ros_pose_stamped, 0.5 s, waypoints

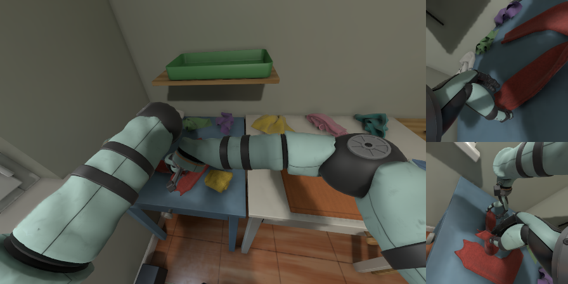R 453 266 847, 5 9 -99, 42 90 10, 0, tips 14 38 103, 19 48 105, 4 45 104. L 527 448 761, 0 0 -100, -100 0 0, 54, tips 12 -6 105, 18 -73 106, 3 -73 106. Base. Head 17 29. Camera 218 29 1259, 68 26 -68, 29 -96 -8
right_pose: {position: {x: 0.4532, y: 0.2664, z: 0.8471}, orientation: {x: 0.218, y: 0.974, z: 0.051, w: 0.013}}
right_gripper: {position: 0.0000}
right_thumb: {thumb_x: 0.0141, thumb_y: 0.0382, thumb_z: 0.1027}
right_index: {index_x: 0.0195, index_y: 0.0478, index_z: 0.1048}
right_middle: {middle_x: 0.0039, middle_y: 0.0452, middle_z: 0.1042}
left_pose: {position: {x: 0.5268, y: 0.4477, z: 0.7607}, orientation: {x: 0.707, y: -0.707, z: 0.000, w: 0.002}}
left_gripper: {position: 0.0541}
left_thumb: {thumb_x: 0.0121, thumb_y: -0.0061, thumb_z: 0.1046}
left_index: {index_x: 0.0181, index_y: -0.0728, index_z: 0.1057}
left_middle: {middle_x: 0.0031, middle_y: -0.0729, middle_z: 0.1057}
base: {forward: 0.0000, left: 0.0000, turn_left: 0.000}
head: {pan: 0.300, tilt: 0.500}

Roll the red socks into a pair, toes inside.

right_pose: {position: {x: 0.4529, y: 0.2663, z: 0.8470}, orientation: {x: 0.219, y: 0.974, z: 0.051, w: 0.013}}
right_thumb: {thumb_x: 0.0169, thumb_y: 0.0631, thumb_z: 0.0884}
right_index: {index_x: 0.0164, index_y: 0.0293, index_z: 0.0958}
right_middle: {middle_x: 0.0041, middle_y: 0.0373, middle_z: 0.1002}
left_pose: {position: {x: 0.5272, y: 0.4472, z: 0.7494}, orientation: {x: 0.707, y: -0.707, z: 0.000, w: 0.001}}
left_gripper: {position: 0.0545}
left_thumb: {thumb_x: 0.0122, thumb_y: -0.0058, thumb_z: 0.1046}
left_index: {index_x: 0.0180, index_y: -0.0730, index_z: 0.1057}
left_middle: {middle_x: 0.0031, middle_y: -0.0731, middle_z: 0.1057}
base: {forward: -0.0001, left: -0.0002, turn_left: 0.000}
